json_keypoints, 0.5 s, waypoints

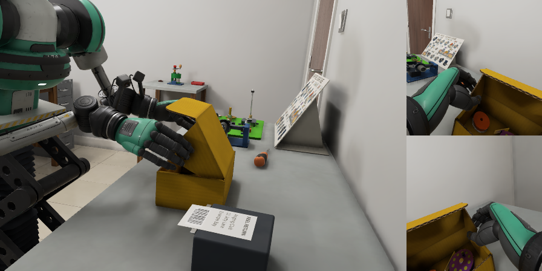R 527 -114 131, 76 39 -51, 60 -73 34, 19, tips 16 30 125, 20 66 126, 4 63 125, -13 63 121, -28 65 109. L 516 85 134, 81 -30 -50, -50 -80 -33, 19, tips 16 -31 124, 21 -66 126, 4 -63 126, -12 -61 121, -27 -64 109. Base. Camera 714 -755 344, -22 94 -26, 97 24 8
{"right": {"points": [435.2, -161.3, 192.1, 515.2, -100.0, 124.0, 538.6, -128.4, 137.2], "thumb": [15.7, 29.9, 124.7], "index": [20.5, 65.5, 125.6], "middle": [4.3, 62.5, 124.7], "ring": [-12.5, 63.2, 121.4], "little": [-28.1, 64.6, 109.5]}, "left": {"points": [418.0, 120.7, 194.2, 506.0, 69.4, 127.9, 525.2, 100.4, 140.8], "thumb": [15.6, -30.6, 124.5], "index": [20.8, -65.8, 125.7], "middle": [4.1, -62.8, 125.5], "ring": [-12.2, -61.2, 121.2], "little": [-27.3, -63.6, 109.4]}, "base": [0.0, 0.0, 0.000]}

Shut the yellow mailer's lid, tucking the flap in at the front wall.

{"right": {"points": [417.8, -166.5, 198.7, 496.6, -103.9, 130.1, 521.8, -134.2, 144.2], "thumb": [15.0, 28.4, 124.7], "index": [21.5, 65.3, 125.6], "middle": [4.3, 64.9, 125.6], "ring": [-12.6, 65.6, 121.4], "little": [-27.0, 67.2, 109.5]}, "left": {"points": [400.1, 124.3, 201.0, 487.1, 71.4, 134.1, 508.0, 104.6, 148.0], "thumb": [15.3, -28.4, 124.5], "index": [20.9, -64.3, 125.7], "middle": [4.1, -65.5, 125.5], "ring": [-12.2, -65.4, 121.4], "little": [-27.2, -67.6, 109.4]}, "base": [0.1, 0.0, 0.000]}
